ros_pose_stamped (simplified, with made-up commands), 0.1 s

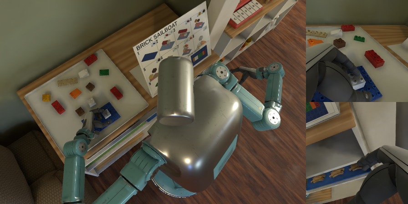R 77 -421 739, 26 79 -55, 76 -52 -40, 96, tips 15 -12 123, 21 106 124, 4 106 125. L 427 177 833, -31 -71 -63, -93 35 7, 22, tips 15 -21 124, 15 -73 125, 6 -43 70. Base. Camera 118 315 1823, 18 -31 -93, -78 -63 6
right_pose: {position: {x: 0.0774, y: -0.4207, z: 0.7386}, orientation: {x: -0.817, y: -0.327, z: -0.304, w: 0.364}}
right_gripper: {position: 0.0960}
right_thumb: {thumb_x: 0.0150, thumb_y: -0.0120, thumb_z: 0.1231}
right_index: {index_x: 0.0212, index_y: 0.1056, index_z: 0.1242}
right_middle: {middle_x: 0.0040, middle_y: 0.1063, middle_z: 0.1253}
left_pose: {position: {x: 0.4274, y: 0.1773, z: 0.8327}, orientation: {x: 0.527, y: -0.734, z: 0.216, w: 0.369}}
left_gripper: {position: 0.0217}
left_thumb: {thumb_x: 0.0150, thumb_y: -0.0213, thumb_z: 0.1243}
left_index: {index_x: 0.0149, index_y: -0.0732, index_z: 0.1254}
left_middle: {middle_x: 0.0064, middle_y: -0.0428, middle_z: 0.0696}
base: {forward: 0.0000, left: 0.0000, turn_left: 0.000}

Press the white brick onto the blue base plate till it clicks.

right_pose: {position: {x: 0.0775, y: -0.4212, z: 0.7384}, orientation: {x: -0.817, y: -0.327, z: -0.304, w: 0.365}}
left_pose: {position: {x: 0.4277, y: 0.1796, z: 0.8237}, orientation: {x: 0.520, y: -0.739, z: 0.198, w: 0.381}}
left_gripper: {position: 0.0225}
left_thumb: {thumb_x: 0.0151, thumb_y: -0.0208, thumb_z: 0.1243}
left_index: {index_x: 0.0146, index_y: -0.0730, index_z: 0.1254}
left_middle: {middle_x: 0.0064, middle_y: -0.0435, middle_z: 0.0731}
base: {forward: -0.0001, left: 0.0000, turn_left: 0.000}
